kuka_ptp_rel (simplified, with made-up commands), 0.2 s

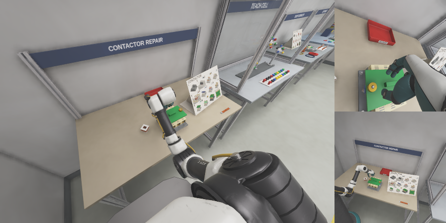R joints 23 4 103 -15 -95 28, 515 -308 184, 0 1 -100, 83 -55 0, 36, tips 15 21 124, 24 72 125, 7 72 125, -10 40 66, -21 39 59. Torso joints 455. Base. Head -32 46. Camera 60 -46 709, 59 -36 -72, -52 -85 0

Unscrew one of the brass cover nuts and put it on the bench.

PTP_REL {A1 0.54, A2 -2.97, A3 -2.84, A4 -6.99, A5 -0.15, A6 5.88}
